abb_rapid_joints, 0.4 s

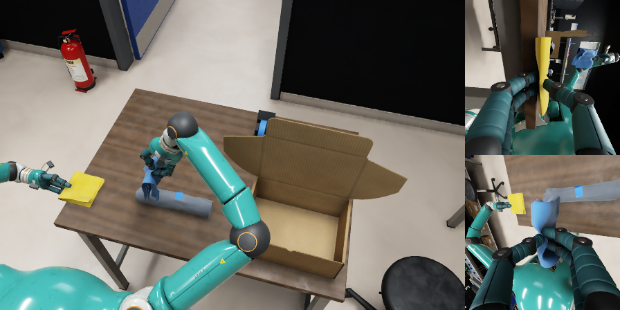R joints 153 81 -83 96 -42 90 -29, 452 -147 310, 3 46 -89, -7 -88 -46, 0, tips 0 -5 142, 12 8 145, -12 9 145. L joints 103 82 -116 79 24 83 -134, 495 247 9, -6 -100 -4, 0 -4 100, 1, tips 0 8 143, 12 -10 145, -12 -10 145. Torso joints 351. Base. Camera -97 -480 1184, 59 11 -80, 20 -98 1
T_ROB_R: MoveAbsJ [152.8,81.4,-83.3,95.6,-42.4,90.1,-29.1], vmax, fine, tool0;
T_ROB_R: g_MoveTo 0.0;
T_ROB_R: Set_thumb [0.0,-5.1,141.6];
T_ROB_R: Set_index [11.5,7.9,145.1];
T_ROB_R: Set_middle [-11.5,9.1,145.1];
T_ROB_L: MoveAbsJ [103.4,81.5,-116.1,78.8,24.1,83.0,-134.2], vmax, fine, tool0;
T_ROB_L: g_MoveTo 1.1;
T_ROB_L: Set_thumb [0.0,8.1,143.2];
T_ROB_L: Set_index [11.5,-10.2,145.3];
T_ROB_L: Set_middle [-11.5,-10.2,145.2];
Set_torso [351.4];
Set_base [0.0,0.0,0.0];

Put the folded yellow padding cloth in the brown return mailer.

T_ROB_R: Set_thumb [0.0,11.1,132.4];
T_ROB_R: Set_index [11.5,-7.4,137.5];
T_ROB_R: Set_middle [-11.5,-7.1,137.3];
T_ROB_L: MoveAbsJ [111.9,87.9,-117.1,85.6,16.3,75.1,-126.2], vmax, fine, tool0;
T_ROB_L: g_MoveTo 0.0;
T_ROB_L: Set_thumb [0.0,-12.0,132.0];
T_ROB_L: Set_index [11.5,6.8,137.3];
T_ROB_L: Set_middle [-11.5,6.7,137.2];
Set_base [-0.1,0.1,0.0];
